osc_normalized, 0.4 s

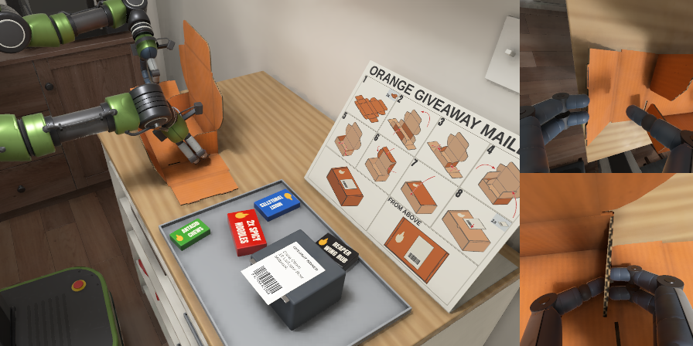R 565 -120 5, 49 -3 -87, -3 -100 2, 0, tips 0 -7 128, 12 11 131, -12 9 125. L 537 202 50, 0 -26 -97, -1 -97 26, 45, tips 0 34 130, 12 -28 128, -12 -28 128. Base. Camera 331 -964 624, 34 71 -62, 90 -43 1

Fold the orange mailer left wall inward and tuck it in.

[0.001, -0.003, -0.001, 0.000, 0.000, 0.000, 1.00, 0.000, 0.000, 0.000, 0.000, 0.000, 0.000, 0.000, 0.000, 0.000, 0.003, 0.058, 0.060, -0.090, 0.008, 0.001, 0.38, 0.000, 0.000, 0.000, 0.000, -0.019, 0.020, 0.000, -0.019, 0.018, 0.000, -0.001, -0.001]
